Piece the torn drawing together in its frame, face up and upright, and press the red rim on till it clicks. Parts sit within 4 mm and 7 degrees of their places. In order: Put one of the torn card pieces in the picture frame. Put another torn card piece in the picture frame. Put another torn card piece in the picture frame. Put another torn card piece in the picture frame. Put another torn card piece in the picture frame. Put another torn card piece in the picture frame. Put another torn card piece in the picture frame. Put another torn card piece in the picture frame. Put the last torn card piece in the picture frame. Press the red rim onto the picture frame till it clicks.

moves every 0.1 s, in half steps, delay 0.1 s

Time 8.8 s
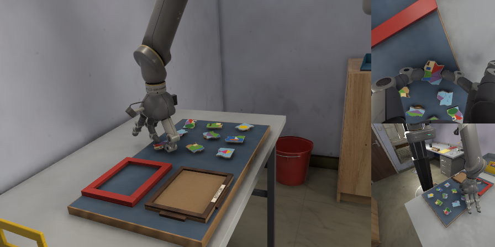C520 R472597467498600504443495582036t500469658i530624658m500529660r470624658e525451429

Rt500502500i500502498m500497500r500502498
Rt500500499i500500501m500498500r500500501
R500500500i500496503m500498500r500496503
Rt500501499i500494505r500494505
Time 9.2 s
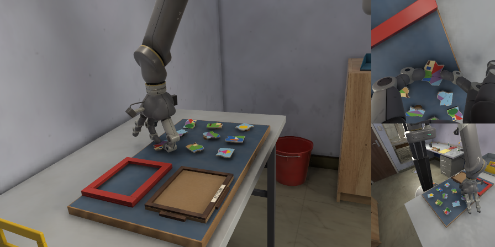C520 R472597467498600504443495582032t500471658i530624658m500526660r470624658e525451429

Rt500501500i500494505r500494505
Ri500495504r500495504
Rt500501500m500498499
R500494500
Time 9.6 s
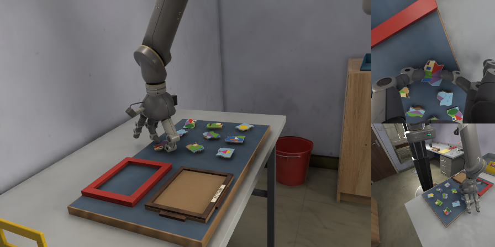C520 R472597467498600504443495582032t500471657i530617663m500526660r470617663e525451429

R501488498i500499501r500499501
R501480496i500499501r500499501
R505474491500498500500
R510470472498490499500
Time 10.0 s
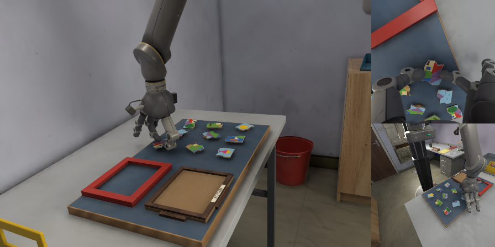C520 R472595467497600504443495582031t500471657i530616664m500525660r470616664e525449428

R515472448498482499500t500502500
R525482420500474500500
R534490397501468498500m500498500
R538496384501462498500
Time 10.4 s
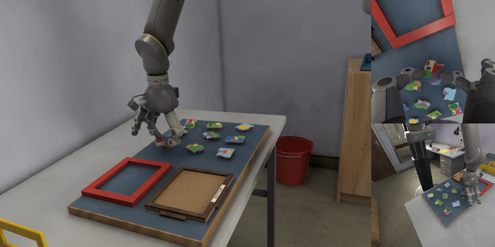C520 R476589456496600503433495574031t500471658i530615665m500525660r470615665e526439424

R540498376500460500500
R541500372500460500500
R540500374499460498500
R539504380499460498500
